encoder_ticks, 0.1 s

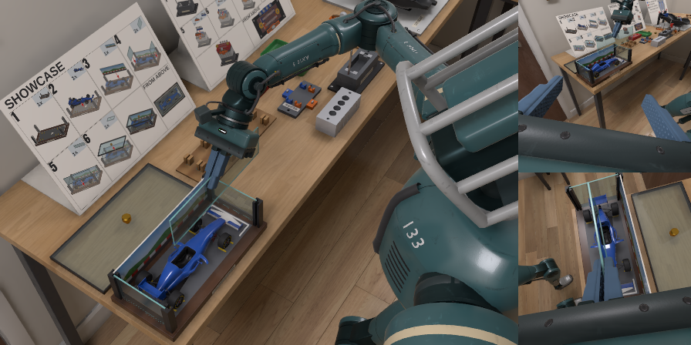R joints 87 58 -89 107 -76 53 -26, 486 -144 186, 22 59 -78, 94 -35 0, 2. L joints -34 41 67 121 -47 89 -72, 267 365 282, 47 -84 -26, -87 -40 -30, 110. Torso joints 387. Base. Camera 207 585 1109, 16 -63 -76, -97 -23 -1
3042,2707,1032,3270,1184,2652,1756,2,1661,2515,2808,3428,1516,3062,1230,110,387,0,0,2048

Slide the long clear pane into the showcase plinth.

3075,2632,992,3306,1116,2610,1889,0,1661,2515,2808,3427,1516,3062,1230,110,387,0,0,2048
